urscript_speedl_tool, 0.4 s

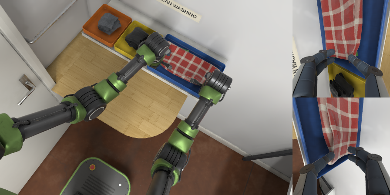R 393 872 434, 29 70 65, 28 -71 64, 33, tips 0 -26 146, 12 24 147, -12 24 147. L 185 871 559, 45 72 53, -46 70 -55, 33, tips 0 26 146, 12 -24 146, -12 -24 147. Base. Camera 1284, 11 93 36, 99 -11 0

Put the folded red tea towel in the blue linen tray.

speedl(in_tool([0.004, -0.011, -0.044, -0.11, 0.00, 0.00]), a=5) # right
rq_move(164) # right
set_thumb([0.000, -0.014, 0.000]) # right
set_index([0.000, 0.013, 0.000]) # right
set_middle([0.000, 0.013, 0.000]) # right
speedl(in_tool([0.010, 0.011, -0.044, 0.11, 0.00, 0.00]), a=5) # left
rq_move(165) # left
set_thumb([0.000, 0.013, 0.000]) # left
set_index([0.000, -0.012, 0.000]) # left
set_middle([0.000, -0.012, 0.000]) # left
set_base([0.000, 0.000, 0.000])
